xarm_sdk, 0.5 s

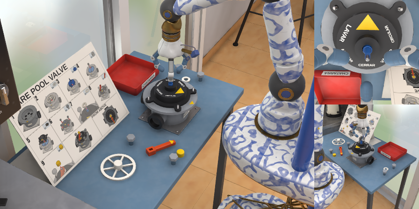R 446 54 183, 0 0 -100, 51 86 0, 49, tips 0 -33 134, 28 16 133, -28 16 133. Base. Camera -188 1262 1195, 38 -66 -64, -87 -49 0
arm.set_servo_cartesian([446.3, 53.8, 182.9, -179.8, 0.2, 149.5])
arm.set_gripper_position(293)
arm.move_thumb(0.0, -32.5, 133.8)
arm.move_index(28.2, 16.3, 133.2)
arm.move_middle(-28.1, 16.1, 133.3)
base.move(0.0, 0.0, 0.0)

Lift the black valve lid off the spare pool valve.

arm.set_servo_cartesian([446.1, 55.5, 128.9, -179.8, 0.3, 149.1])
arm.move_thumb(0.0, -32.7, 133.8)
arm.move_index(28.4, 16.5, 133.3)
arm.move_middle(-28.4, 16.2, 133.4)
base.move(0.0, -0.1, 0.0)
